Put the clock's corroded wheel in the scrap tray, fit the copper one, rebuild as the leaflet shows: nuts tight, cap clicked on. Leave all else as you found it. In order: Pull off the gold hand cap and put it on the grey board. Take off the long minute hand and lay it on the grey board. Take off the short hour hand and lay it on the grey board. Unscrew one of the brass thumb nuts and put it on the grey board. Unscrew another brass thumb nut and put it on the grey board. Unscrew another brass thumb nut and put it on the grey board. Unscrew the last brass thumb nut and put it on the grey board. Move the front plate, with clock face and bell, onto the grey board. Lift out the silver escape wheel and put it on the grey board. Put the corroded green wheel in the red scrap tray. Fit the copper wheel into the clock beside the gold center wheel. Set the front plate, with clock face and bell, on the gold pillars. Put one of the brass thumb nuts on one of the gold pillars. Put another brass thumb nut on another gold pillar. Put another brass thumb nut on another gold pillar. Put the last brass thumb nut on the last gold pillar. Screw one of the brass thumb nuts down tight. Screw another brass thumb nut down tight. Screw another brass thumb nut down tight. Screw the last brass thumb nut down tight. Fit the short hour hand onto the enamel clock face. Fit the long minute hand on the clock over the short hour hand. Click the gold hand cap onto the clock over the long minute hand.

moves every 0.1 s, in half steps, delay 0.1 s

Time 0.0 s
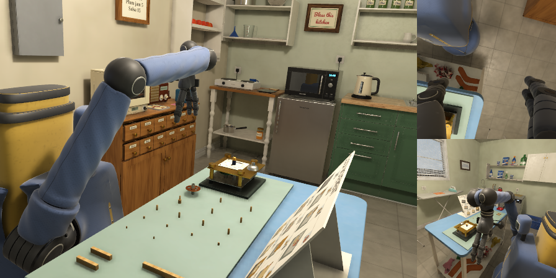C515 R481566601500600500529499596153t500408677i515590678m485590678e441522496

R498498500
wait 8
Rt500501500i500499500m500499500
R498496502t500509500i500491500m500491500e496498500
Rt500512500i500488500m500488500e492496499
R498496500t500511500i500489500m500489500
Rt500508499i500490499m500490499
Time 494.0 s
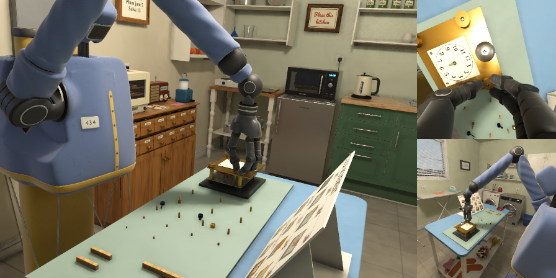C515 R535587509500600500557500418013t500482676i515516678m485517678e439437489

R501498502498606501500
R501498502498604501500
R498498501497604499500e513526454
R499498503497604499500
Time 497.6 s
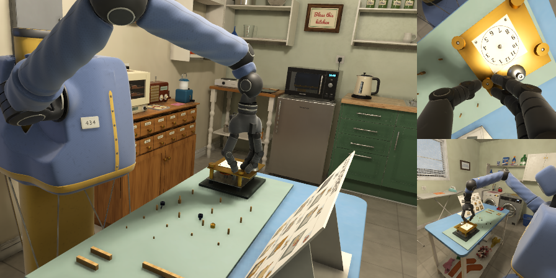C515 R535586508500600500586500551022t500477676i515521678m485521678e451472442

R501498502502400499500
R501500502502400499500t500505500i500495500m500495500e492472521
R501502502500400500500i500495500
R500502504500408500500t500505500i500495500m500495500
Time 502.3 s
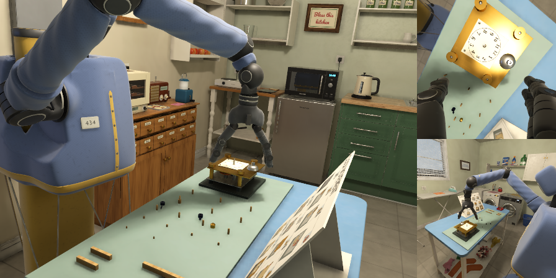C515 R535580508500600500600500505153t500408677i515590678m485590678e448468443

R496480498500494500500t500512500i500488500m500489500
R488478484500486500500t500511500i500488500m500489500
R477484472500476500500t500508499i500489499m500490499
R471492462500466500500t500506500i500489500m500490500
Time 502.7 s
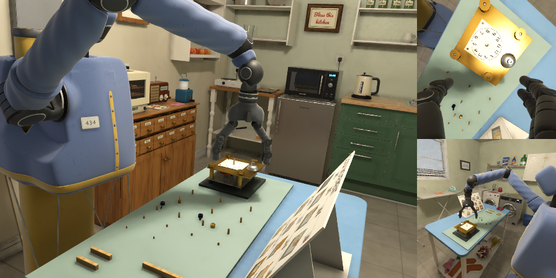C515 R534577506500600501599500511136t500420677i515578678m485578679e446466442

R472502459500458500500t500506500i500489500m500489500e466488476
R473512460500448500500t500506500i500488500m500488500e469488481
R474514462500438500500t500507500i500488500m500489500e471490480
R472516463500428500500t500508500i500488500m500489500e474492481
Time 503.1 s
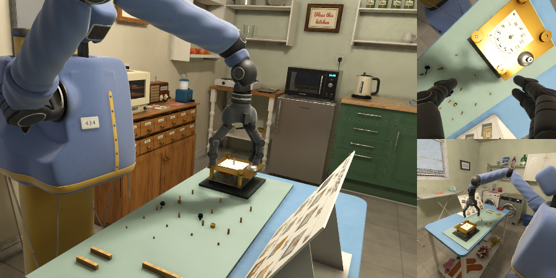C515 R527578496501600501588499547112t500429677i515562678m485563678e436463436

R472518463500420500500t500508500i500488500m500488500e473490484
R472522463500414500500t500509500i500488498m500489500e474490488
R474520462500410500500t500509500i500488493m500488496e475488490
R475522464500408500500t500509499i500488487m500488489e476490492
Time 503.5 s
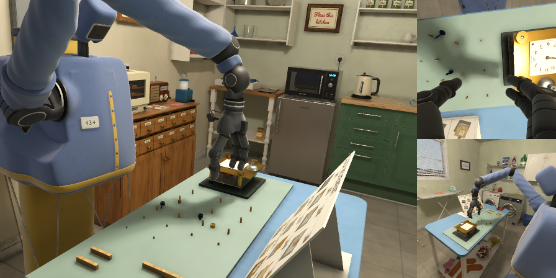C515 R521583487500600501545499589088t500439677i515548677m485550678e430460433

R476522466500408500500t500509499i500488484m500488484e479490492
R473524465500410500500t500510499i500489489m500489486e479492492
R475524464500412500500t500512492i500489494m500489492e481492493
R476526466500420500500t500512488i500490499m500489497e483494492
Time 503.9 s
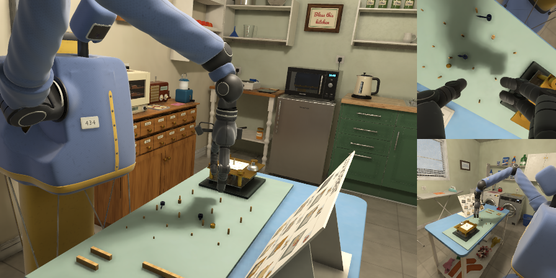C515 R516589479500600501478499597061t500450676i515532661m485534662e424457431

R475526468500428500500t500512484i500494500m500494499e485496491
R474528467500436500500t500511489i500495500m500494500e487516472
R474530467500446500500t500509494i500496500m500495500e487534456
R477532467500458500500t500507499e488542451
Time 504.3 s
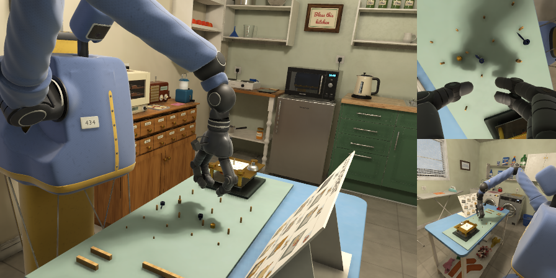C515 R511595471499600501432499573036t500466659i515524660m485525660e421459426

R480532472500466500500t500506500e492546450
R486526481499476498500t500505500e497538462
R491520489497486499500t500504499i500498499m500498499e502522480
R493510497498492501500t500501500i500500499m500499500e503512493
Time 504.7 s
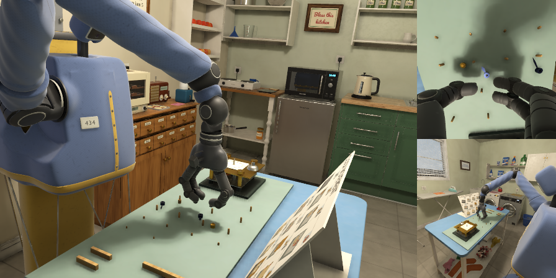C515 R507602465500600501417500556026t500473659i515521660m485522660e419466419

Rt500502499i500498499m500498499e503506498
Rt500507497i500495498m500495498
Rt500502500i500501500m500501500
Rt500501501i500502501
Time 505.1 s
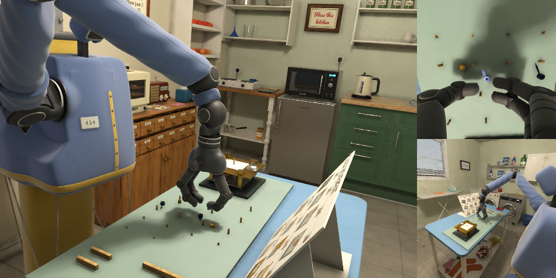C515 R507603465499600500416499554021t500476658i515519659m485520659e420466419

hold
hold
hold
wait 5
R499504503499502498500
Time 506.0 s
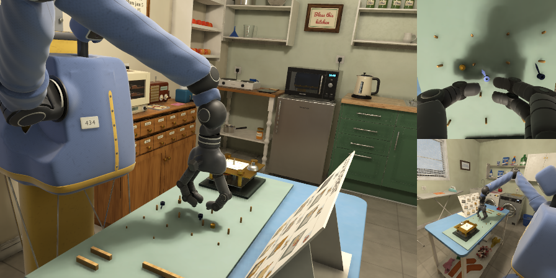C515 R507603465499600500416499554022t500477658i515521660m485522660e420466419

R499512503
R499518503
R499522503500502500500
R499524503
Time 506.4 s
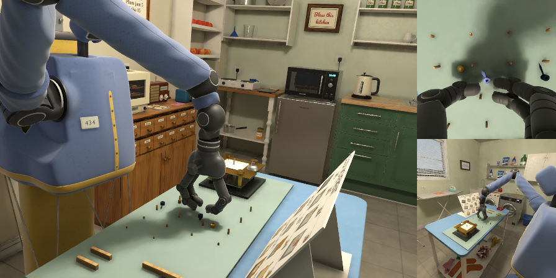C515 R507607465500600500417500555022t500477658i515521660m485522660e421469418

R499524503
R499512503
hold
R499498503
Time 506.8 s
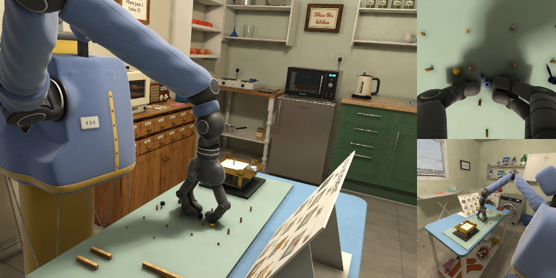C515 R507610465500600500417500555022t500477658i515521660m485522660e422471417

R499498503t500505500i500495500m500495500
hold
Rt500505500i500495500
Rt500503500i500495500m500495500
Rt500503500i500495500m500495500
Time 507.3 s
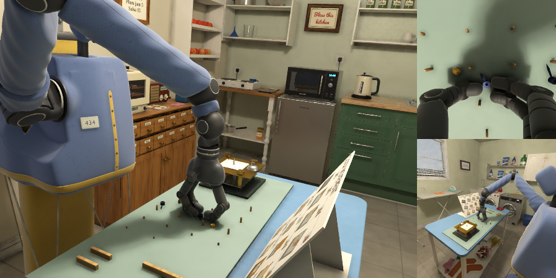C515 R507610465500600500417500555012t500482658i515516660m485517660e422471417

Rt500503500i500495500m500495500
Rt500504500i500495500m500495500
Rt500499500i500500499m500495500
Ri500501499m500495500
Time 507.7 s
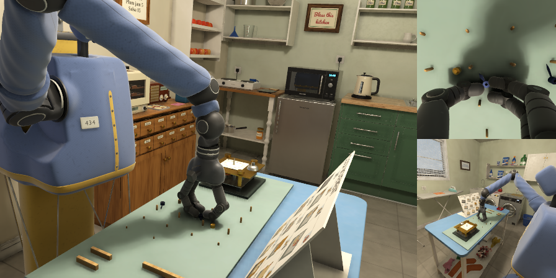C515 R507610465500600500417500555006t500484659i515513661m485512660e422471417

Rt500501499i500498499m500500499
Rt500504498i500496499m500500499
hold
hold
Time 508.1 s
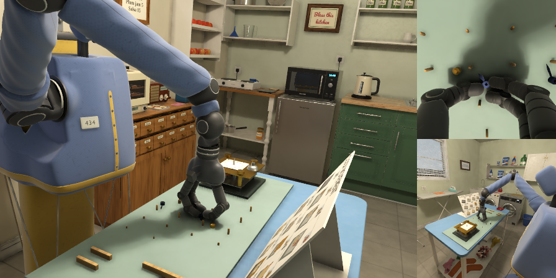C515 R507610465500600500417500555004t500484659i515513660m485509659e422471417

hold
R499490503
R500480504
R504468514500502500500e496484512
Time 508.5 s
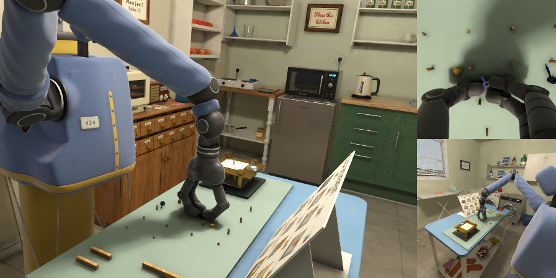C515 R507609465500600500417500555004t500485659i515513661m485509659e422471417

R511458529500504500500e505478523
R521448555500508500500e519476533
R530446578500512500500e534478543
R539448596498514501500e546480554
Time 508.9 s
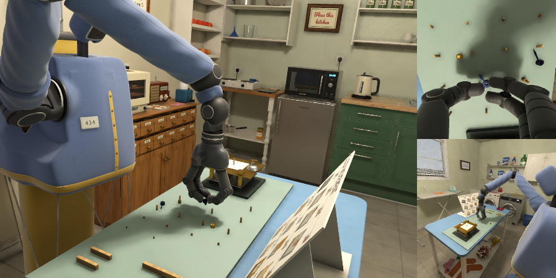C515 R510600473500600500419500559004t500485659i515513661m485509659e423466421

R543452605498518501500e553486559
R542456608500522500500e554490560
R542460608500526500500e554492560
R543462610500526500500e557496564
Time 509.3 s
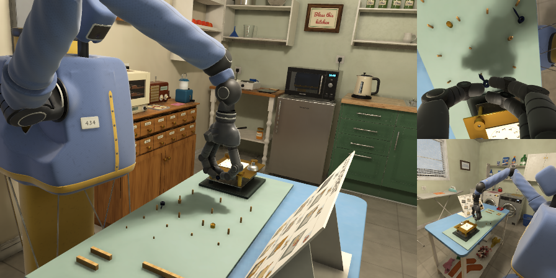C515 R520589499500600500431500572004t500485659i515513661m485509659e437461439

R542466608500524500500e555500565
R539472603502524499500e551502562
R536476591501522497500
R530482573500516500500
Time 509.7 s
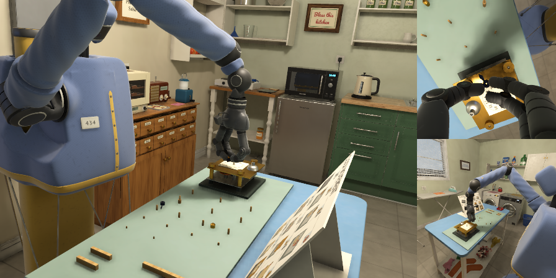C515 R528584518500600500444500583004t500485659i515513661m485509659e446460450

R522490557500512500500
R515496538502508499500
R508498524502506499500
R503500512
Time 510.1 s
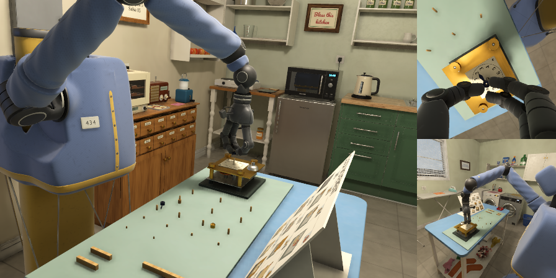C515 R533582529500600500451500587004t500485659i515513661m485509659e453461459

hold
hold
hold
hold
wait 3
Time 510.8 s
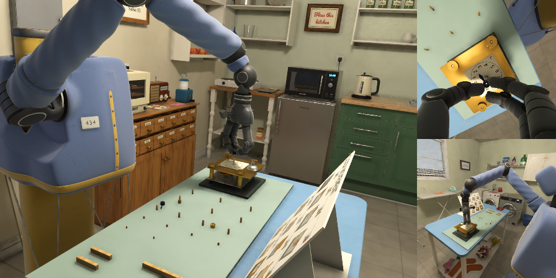C515 R533582530500600500451500587004t500485659i515513661m485509659e453462459

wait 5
R501508502499510498500
R502518503497518499500
R502518503498514501500
R500512504
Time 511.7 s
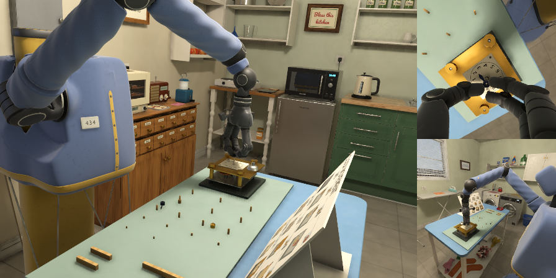C515 R533585530500600500459500591004t500485659i515513661m485509659e454463459

R498508504
R497508502
R499510503
R501512502e504506500
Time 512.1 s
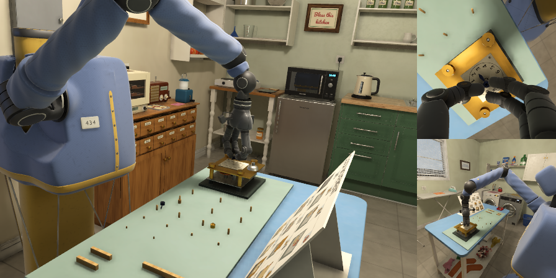C515 R533588530500600500459500591004t500485659i515513661m485509659e456465458

R499512503
R499512503
R499514503
R498512501
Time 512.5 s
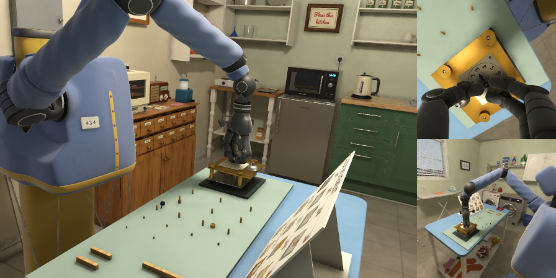C515 R533591530500600500459500591004t500485659i515513661m485509659e457466459

R498506501
hold
R499498503i500495498
hold
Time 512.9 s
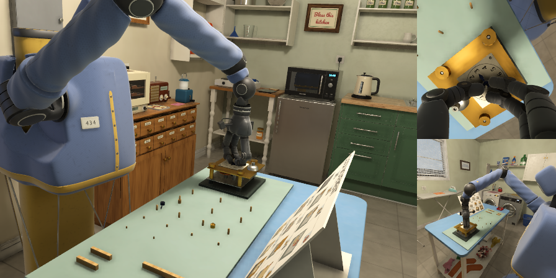C515 R533592530500600500459500591004t500485659i515513661m485509659e457467458

Rt500502499i500496499
Rt500501500i500499500
Rt500499500i500501500m500501500
Rt500498500i500503500m500503500
Rt500496500i500504500m500504500
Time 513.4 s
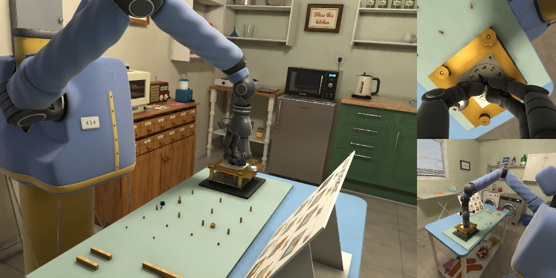C515 R533592530500600500459500591005t500484659i515513661m485509659e457467458

Rt500495500i500505500m500505500
Rt500494499i500507499m500510500
Rm500509501
Rt500498500
